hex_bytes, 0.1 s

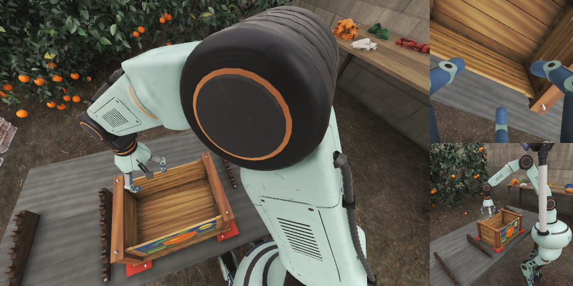R -230 502 263, 1 100 1, -96 1 -27, 89, tips 0 -58 147, 43 24 147, -44 25 147. Base. Head -18 52. Camera 721, 0 79 62, 100 0 0

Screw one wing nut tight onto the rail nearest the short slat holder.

72370383C7FB80881780C8008258007D47EA7C68257EA7C6800800800800800
